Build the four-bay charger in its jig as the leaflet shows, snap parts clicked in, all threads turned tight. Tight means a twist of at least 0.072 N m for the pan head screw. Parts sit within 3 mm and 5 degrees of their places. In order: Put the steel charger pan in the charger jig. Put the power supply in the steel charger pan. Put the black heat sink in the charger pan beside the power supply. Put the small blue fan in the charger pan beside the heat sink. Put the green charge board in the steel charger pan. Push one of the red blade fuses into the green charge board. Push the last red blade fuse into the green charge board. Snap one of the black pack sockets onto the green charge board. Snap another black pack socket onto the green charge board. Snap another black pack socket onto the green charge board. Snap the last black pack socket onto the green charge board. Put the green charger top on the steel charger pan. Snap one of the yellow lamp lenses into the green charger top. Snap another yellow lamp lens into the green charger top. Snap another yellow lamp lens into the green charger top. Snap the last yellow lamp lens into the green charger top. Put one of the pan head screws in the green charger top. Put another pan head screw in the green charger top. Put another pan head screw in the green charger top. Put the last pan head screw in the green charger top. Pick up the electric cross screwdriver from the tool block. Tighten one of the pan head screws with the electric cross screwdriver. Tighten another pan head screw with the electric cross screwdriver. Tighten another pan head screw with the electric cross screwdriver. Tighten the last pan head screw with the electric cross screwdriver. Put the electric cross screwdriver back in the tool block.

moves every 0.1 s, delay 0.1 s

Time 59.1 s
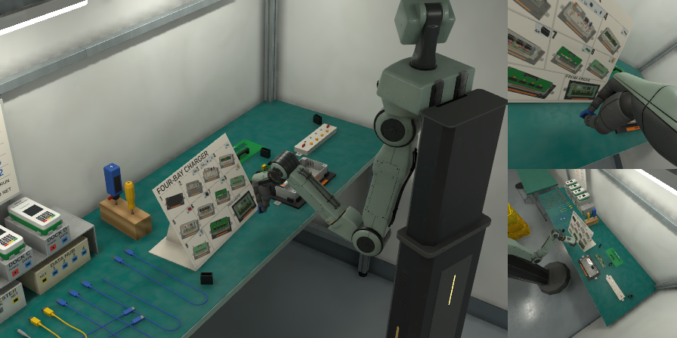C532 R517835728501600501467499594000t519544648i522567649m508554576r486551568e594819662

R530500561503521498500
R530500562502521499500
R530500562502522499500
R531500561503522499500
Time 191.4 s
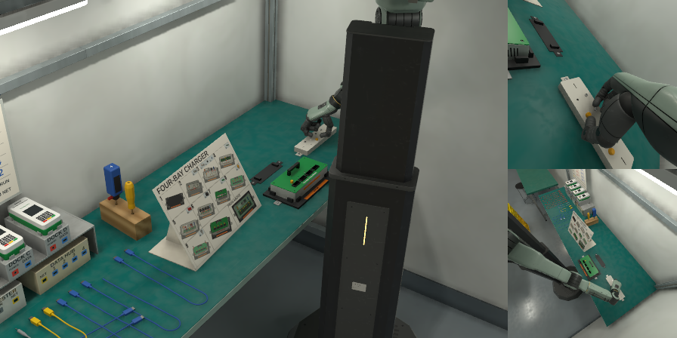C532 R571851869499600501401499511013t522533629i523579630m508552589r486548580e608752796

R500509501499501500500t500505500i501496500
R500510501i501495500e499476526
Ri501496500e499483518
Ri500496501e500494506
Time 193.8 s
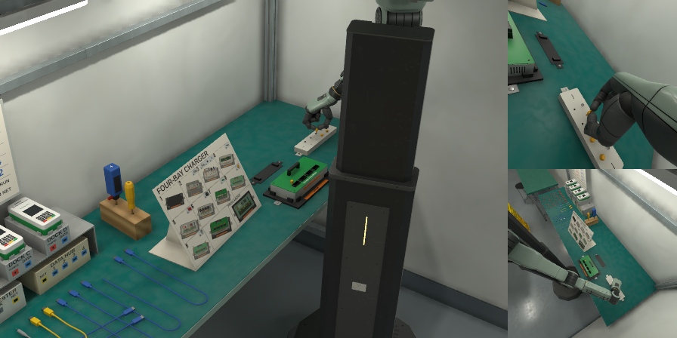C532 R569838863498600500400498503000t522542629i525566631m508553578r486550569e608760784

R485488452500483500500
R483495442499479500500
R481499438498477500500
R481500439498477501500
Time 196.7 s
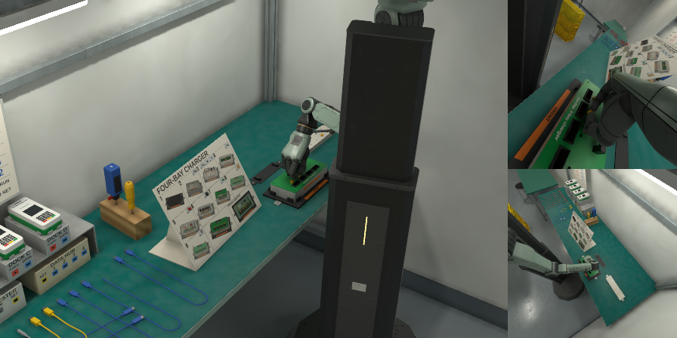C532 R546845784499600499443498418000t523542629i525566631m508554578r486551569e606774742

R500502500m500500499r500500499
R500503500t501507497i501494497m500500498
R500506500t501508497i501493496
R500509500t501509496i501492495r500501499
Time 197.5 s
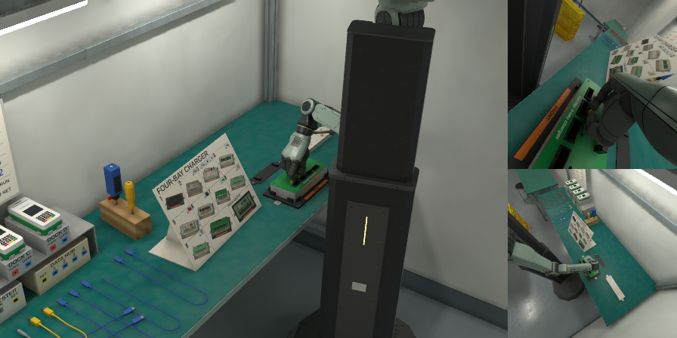C532 R546847784498600499443498418000t523542627i525566629m508554576r486552568e605774743

hold
R501504499t500506498i501494498
R501499499t500500501i500499500
R500498500t500499500i500501500
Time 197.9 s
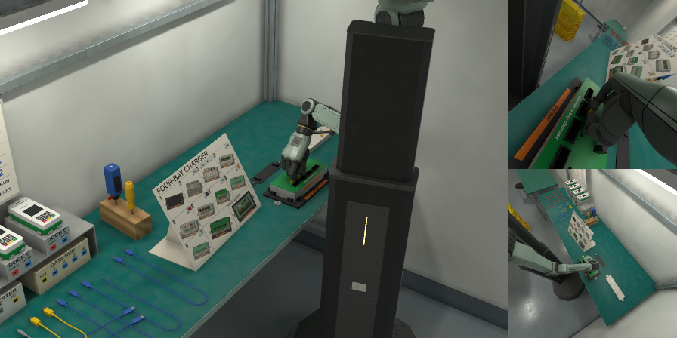C532 R546846784499600499443498418000t522541628i525566630m508554576r486552568e606774742

R500499500
Rt500498499i500502499
Rt500497500i499505500m500499503r500499503
Rt500493501i499509500m500500507r500498506
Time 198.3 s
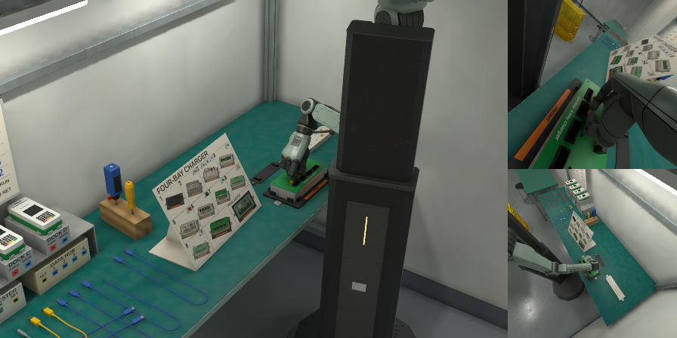C532 R546846784499600499443498418002t522539627i525568629m508553577r486552568e606774742

R500498500t500492502i499510501m500498509r500499506
R500489501t500495501m499499508r500499506
R502480505500503500500t500499500i499504501m499500506r500499506
R507479518500512500500m500501504r500498505
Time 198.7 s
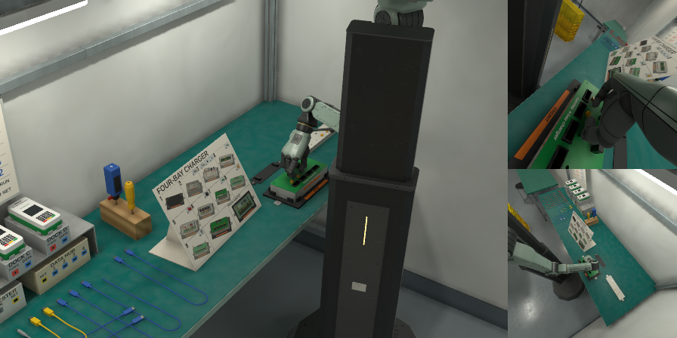C532 R546841785499600499442498419013t522533629i524578630m508552587r486550576e606774742

R512483534500521500500
R517490548500529499500
R520497557500535499500m500500501
R521500560501538499500
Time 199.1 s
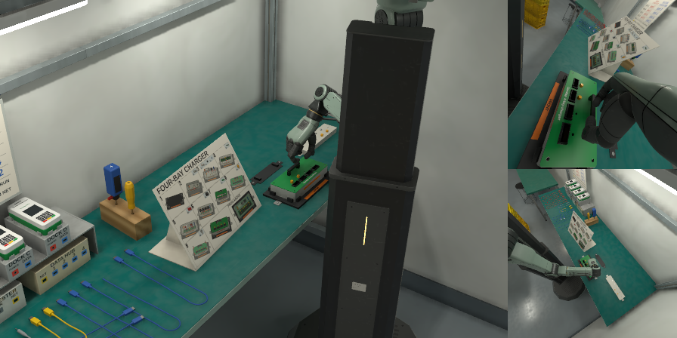C532 R553837805499600499414498450013t522534628i523579631m508553589r486548579e607774745

R521500560501538499500
R521500560501538499500
R521500560502538499500
R521500560502538499500
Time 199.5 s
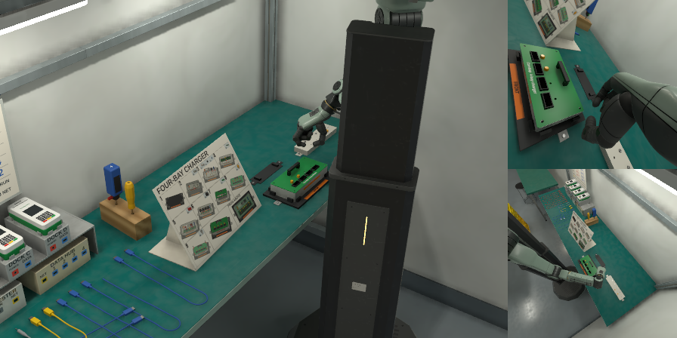C532 R562836831499600499400499506013t522534628i523579631m508552590r486548579e609773751

R521500560502539500500
R521500561502539500500
R521501560502538499500
R521505560502537499500
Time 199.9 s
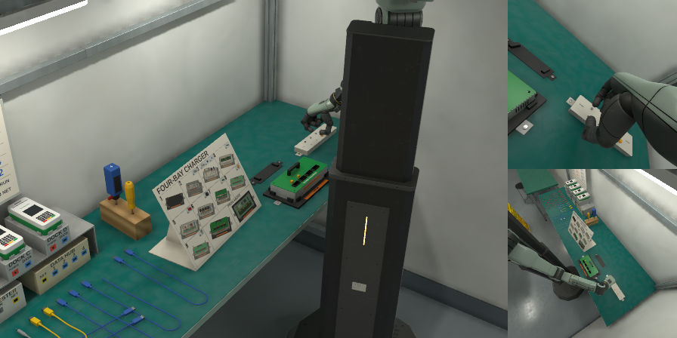C532 R571837858499600500420499560013t522534628i523579631m508552590r486548579e609771759

R520512557502536500500
R515523543502528500500
R509530528502518499500
R504526513502509499500
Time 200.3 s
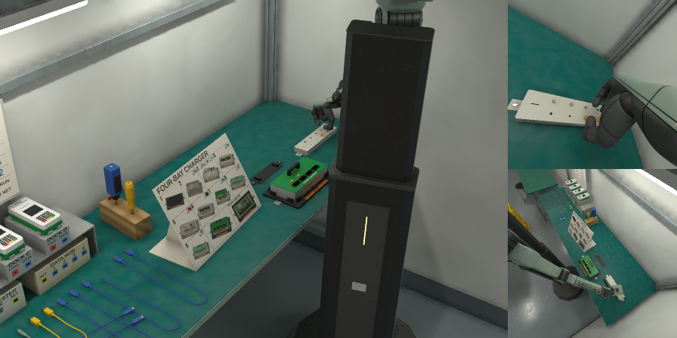C532 R578846878499600500452499588013t522534628i523579631m508552590r486548579e608767771

R500518504
R499510499502500499500
hold
hold
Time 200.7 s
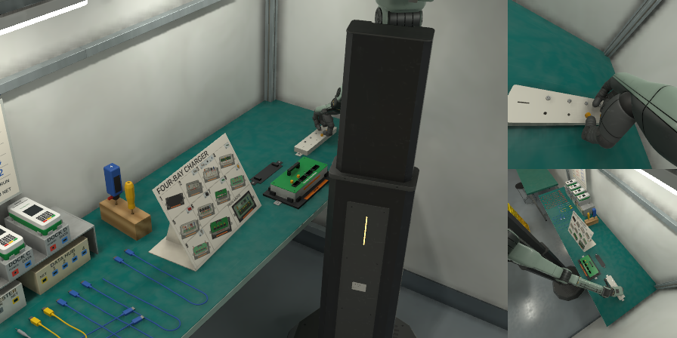C532 R578851879499600502454498589013t522534628i523579631m508552590r486548579e607766772

hold
hold
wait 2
R500504500499500500500t500503500i501496500
R501509500t500505500i501495500
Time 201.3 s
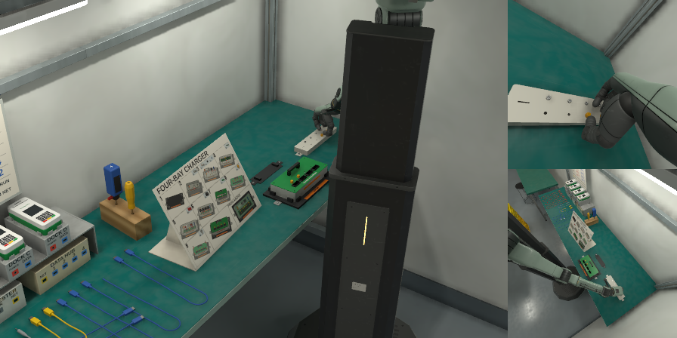C532 R578851879499600502454498589013t522534628i523579631m508552590r486548579e607766773

R501509500i501495500
R500506500i500495500
R500503500i500495500
Rt500501500i501495500
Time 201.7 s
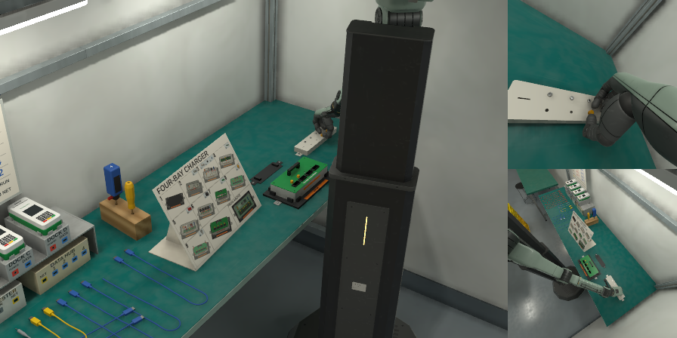C532 R578854879499600501454499589005t522539629i524573631m508552590r486548579e607766774

Rt500502500i501495500
Rt500503500i501495500
Rt500504500i500495500
Rt500500499i500499499
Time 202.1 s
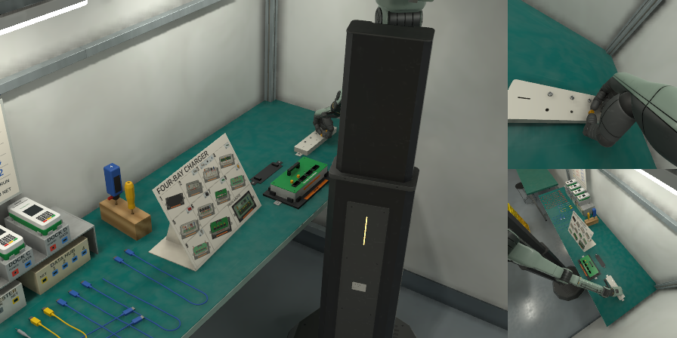C532 R578854879499600501454499589001t522540629i525567631m508552590r486548579e607766774

Rt500502498i500498498m500500498r500500498
Rt500503498m500499496r500500496
Rt501504499i501496499
Rm500500496r500500496
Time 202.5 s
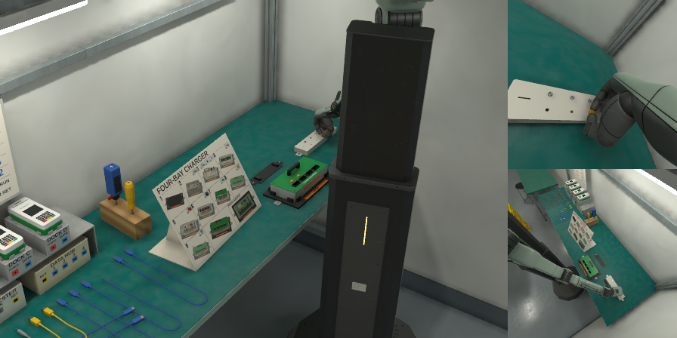C532 R578854878499600501454499589000t522540628i525567630m508552587r486549577e607766774

Rm500500496r500500497
Rt500504499i500496498m500500496r500500497
R500500500m500500496r500501497
R500496500m500500496r500501497
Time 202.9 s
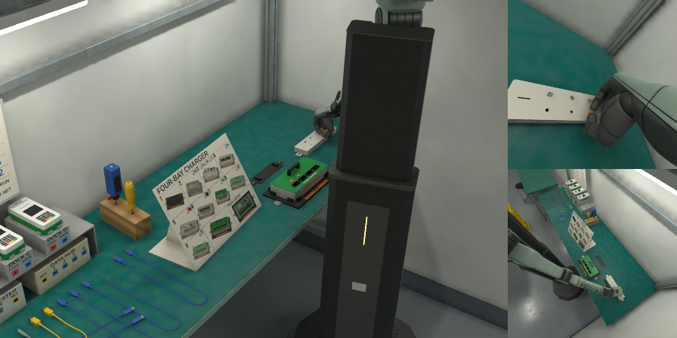C532 R578854879499600501454499589000t522541629i525566631m508552582r486549573e607766774

R500491500
R500486500m500501498r500501498
R500483500
R499480497500499501500
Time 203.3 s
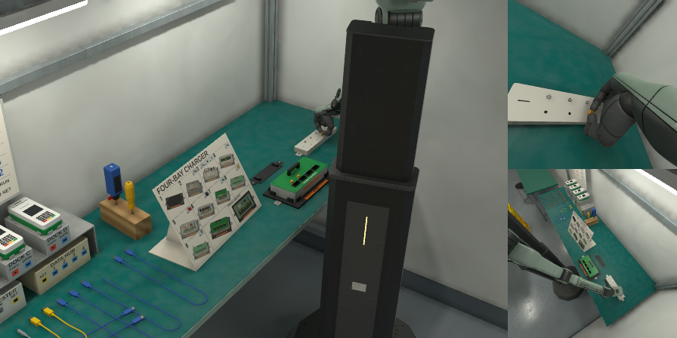C532 R578850879500600501454499589000t522541629i525566631m508553579r486550570e607767772

R498478493499495500500
R494479481499486500500
R490483467500477500500
R487491456500470500500
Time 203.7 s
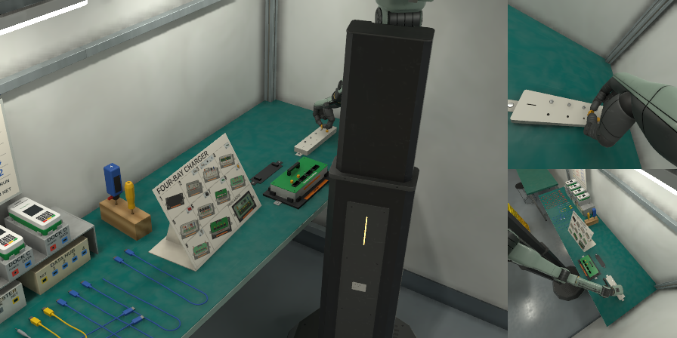C532 R576841872499600501441499581000t522541629i525566631m508553578r486550569e609770764

R484497451499465500500
R483500449499464500500
R483501449498464500500
R484501449498463500500
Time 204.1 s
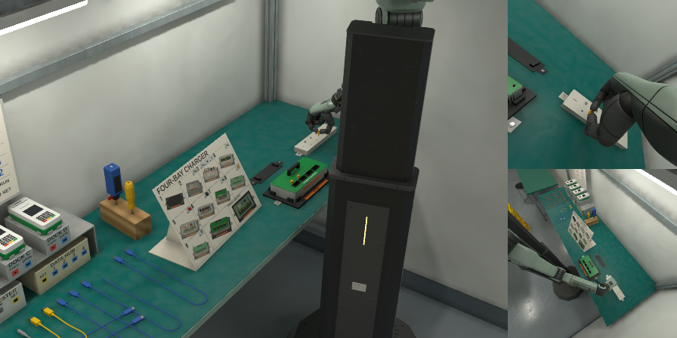C532 R570839851500600502409499542000t522541629i525566631m508553578r486550569e609772756

R484501449498463501500
R484501449498464501500
R483500449498464500500
R484500448498463500500
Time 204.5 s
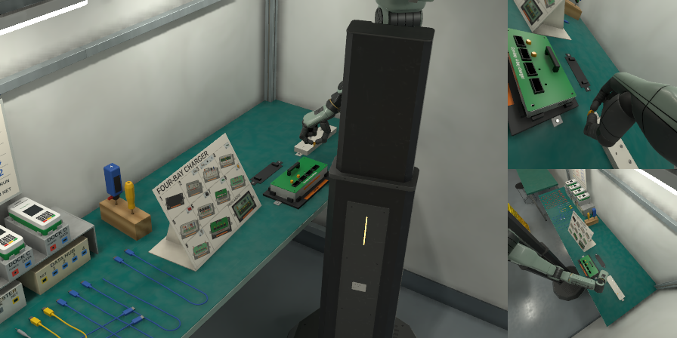C532 R563839828500600501401500488000t522541629i525566631m508553578r486550569e608773752

R484501448498463501500
R484501449499464501500
R484501451499465500500
R486502458498470500500
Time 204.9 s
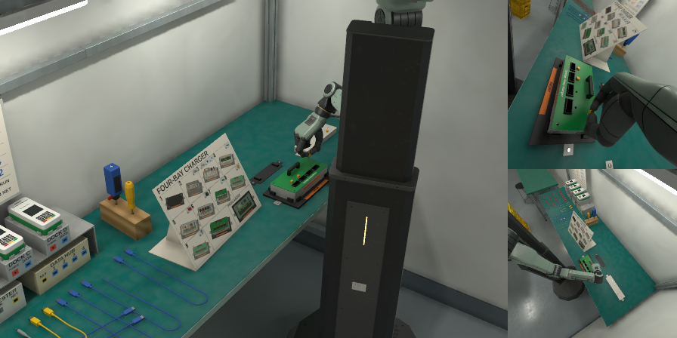C532 R556839806499600501422500438000t522541629i525566631m508553578r486550569e606774748

R489505468498477501500
R494508481498487501500
R498509492499495500500
R500506498
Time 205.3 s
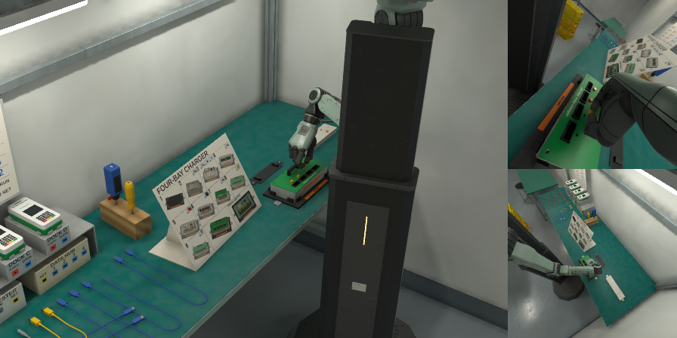C532 R553841794499600499443499418000t522541629i525566631m508553578r486550569e605774746

R500502500
hold
hold
hold
hold
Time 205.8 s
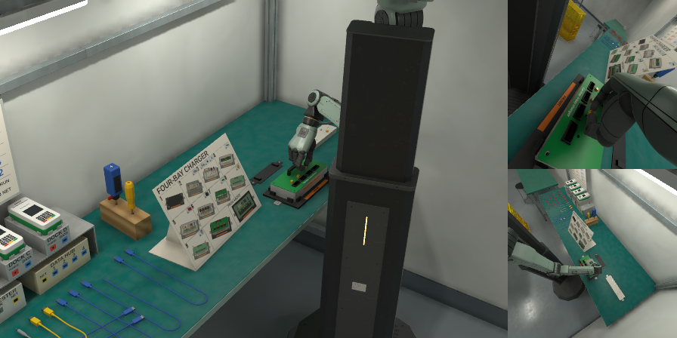C532 R553842794499600499443499418000t522541629i525566631m508553578r486550569e605774747

hold
R500504500
R501507500499499501500
R501508500
R500507500
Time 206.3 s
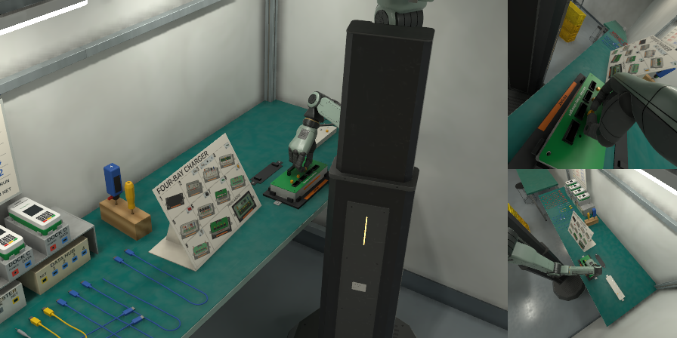C532 R553845794498600498444497417000t522541629i525566631m508553578r486550569e604773747

hold
hold
R500500500
hold
Rt502505498
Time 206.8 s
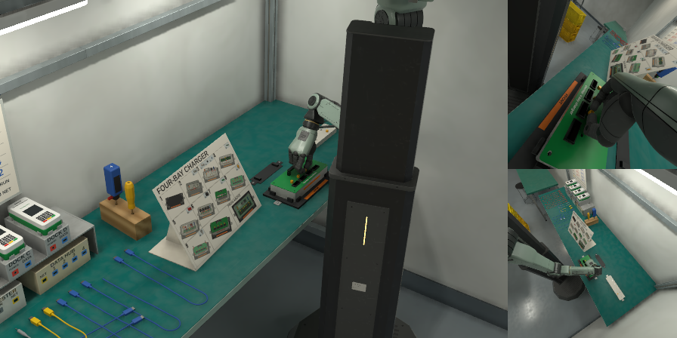C532 R553846793498600498444498417000t522541629i525566631m508553578r486550569e604773748

R500501500t502509496i502492496r500500501
R500502500t502512494i502489494m500501499r500501500
R500503500r500501499
R500505500t502512494i502488493m500501498r500501498
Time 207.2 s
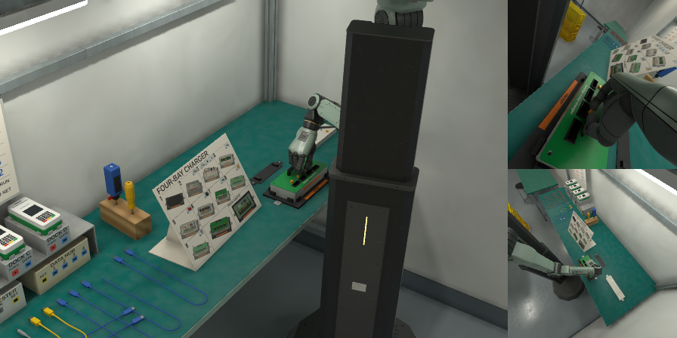C532 R553846794498600498444497417000t523542628i525566631m508554578r486551569e604773748

R500509499
R501511499
R501510499i502488494
R501510499
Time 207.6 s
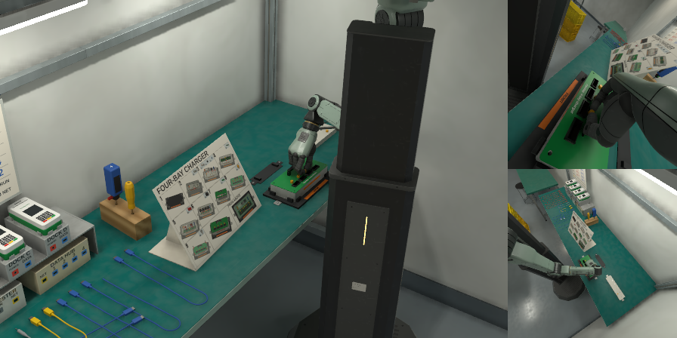C532 R553847794498600498444497417000t523541627i525566630m508554576r486551568e604773748

hold
hold
R501504499t500506498i501494498
R501500499t500499500i500499500
R501499499i500500499
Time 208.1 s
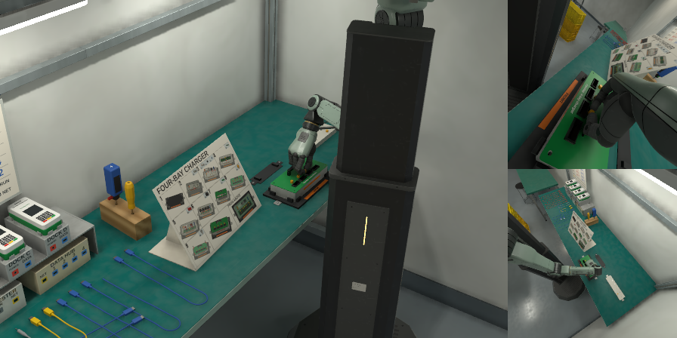C532 R553847793498600498444498417000t523541627i525566630m508554576r486551568e604773748

Ri500501500
R500500500t500499500i500501500
Ri500502500
Rt500494500i499506499m500500501r500500501
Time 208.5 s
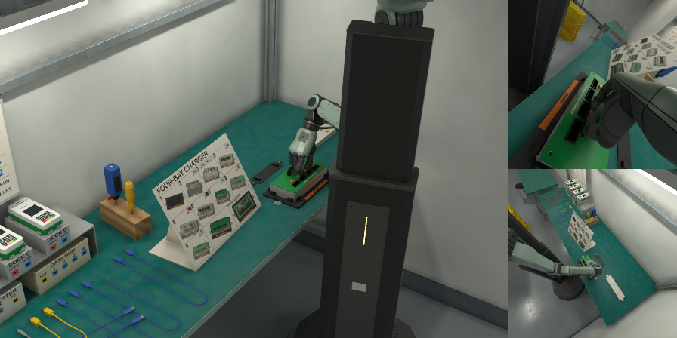C532 R553847793498600498444498417003t522539627i525568630m508554576r486551568e604773748

R500498500t500491501i498511500m500499506r500498505
R501489501500501500500t500493501i498513500m500498509r500499506
R502480504500503500500t500498501i498512501m500498509r500499506
R506479518501512500500t500502501i499503501m500500507r500499506
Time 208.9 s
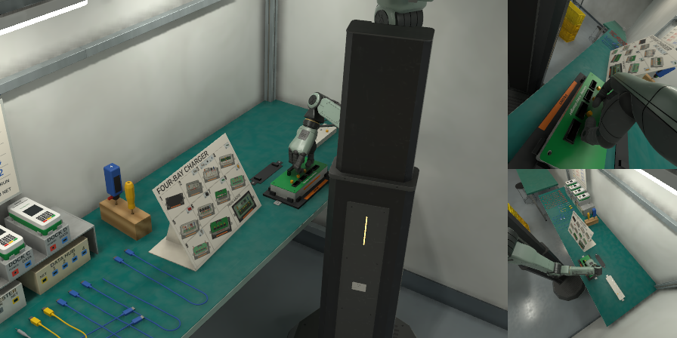C532 R553842794498600498442498419016t522531628i523581630m508552585r486550574e605774747

R511483533500521499500i500499501r500499505
R517490548500530499500m500500503r500499504
R520497557500535500500i500498500
R521500559500537500500
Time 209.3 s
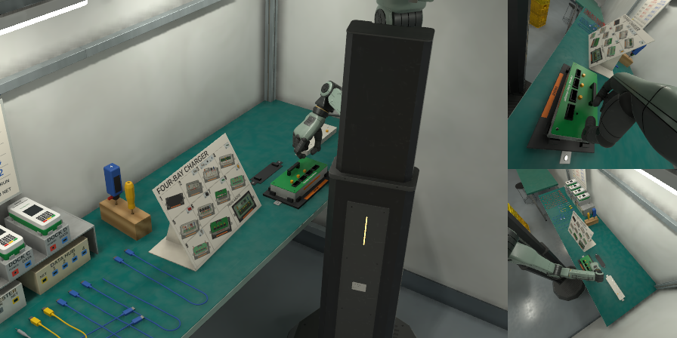C532 R559837814498600499414498450013t522533629i523580631m508552589r486549579e607773752

R521500560501538499500r500500501
R521500559501538499500
R521500559502538499500
R520500560502538499500
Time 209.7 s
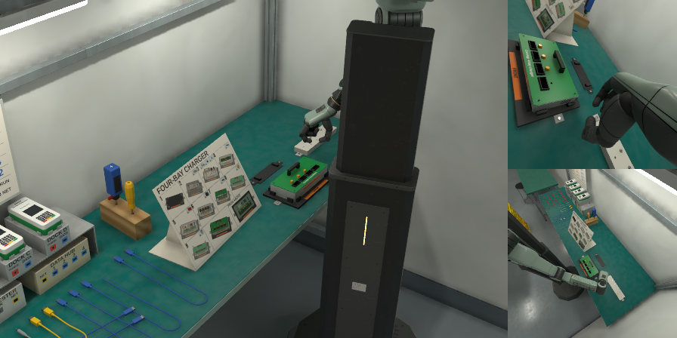C532 R569837840498600499400499505013t522534629i523579631m508552589r486549580e609771759

R520500560502538499500
R521500560502538499500
R521501560502538500500
R520505559502538500500
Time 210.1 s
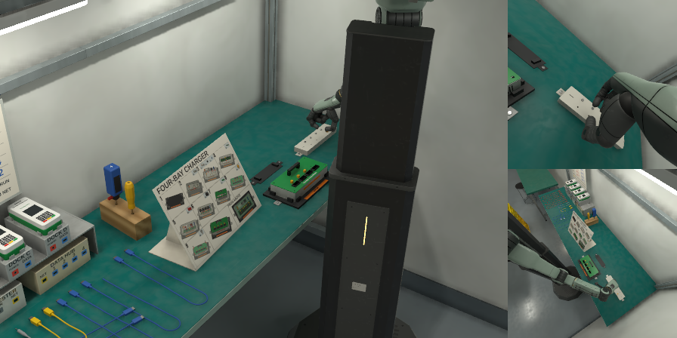C532 R578837867498600500420499559013t522534629i523579631m508552589r486549580e610768768

R519511556502536499500
R514520543503527499500
R509528528503518499500
R504526514502510499500
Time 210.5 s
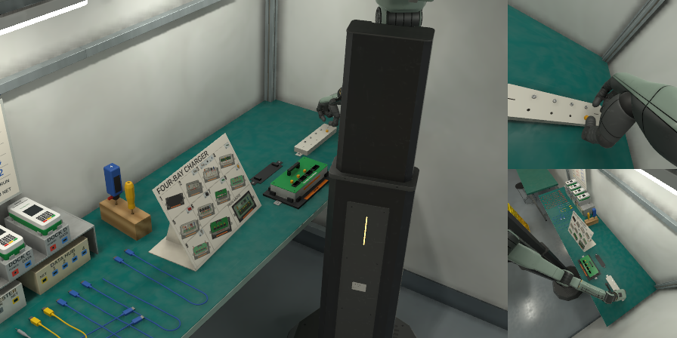C532 R584846886498600501451499587013t522534629i523579631m508552589r486549580e609763780

R501518504
R499510499
hold
hold
